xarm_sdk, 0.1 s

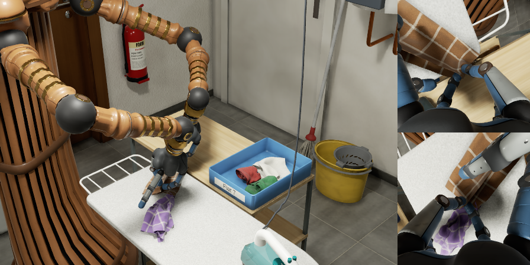R 543 -120 934, -34 9 -94, 93 -9 -35, 0, tips 0 -6 177, 146 0 157, 1 12 178, -146 0 157. L 516 72 932, -35 -1 -94, -93 13 35, 0, tips 0 6 176, 139 0 161, 1 -12 178, -140 0 160. Base. Camera 1269 -1575 2124, -32 80 -52, 93 36 -2
right.set_servo_cartesian([543.4, -119.6, 933.6, -159.4, -2.9, 83.5])
right.set_gripper_position(0)
right.move_thumb(0.0, -6.1, 176.5)
right.move_index(146.3, -0.1, 157.3)
right.move_middle(0.6, 12.4, 178.0)
right.move_ring(-145.7, 0.0, 157.4)
left.set_servo_cartesian([516.3, 72.1, 932.1, 159.6, -3.1, -96.5])
left.set_gripper_position(0)
left.move_thumb(0.0, 5.7, 175.7)
left.move_index(138.7, -0.2, 161.2)
left.move_middle(1.0, -12.0, 177.6)
left.move_ring(-140.2, 0.1, 160.4)
base.move(0.0, 0.0, 0.0)

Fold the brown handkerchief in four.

right.set_servo_cartesian([556.3, -118.2, 920.0, -157.1, -2.9, 83.3])
right.move_thumb(0.0, -1.1, 173.6)
right.move_index(146.2, -0.1, 157.5)
right.move_middle(0.2, 0.6, 171.1)
right.move_ring(-146.0, 0.0, 157.1)
left.set_servo_cartesian([528.8, 74.4, 917.6, 157.3, -3.1, -96.4])
left.move_thumb(0.0, 1.4, 173.1)
left.move_index(140.0, -0.2, 160.1)
left.move_middle(0.3, -0.7, 171.0)
left.move_ring(-141.1, -0.5, 159.5)
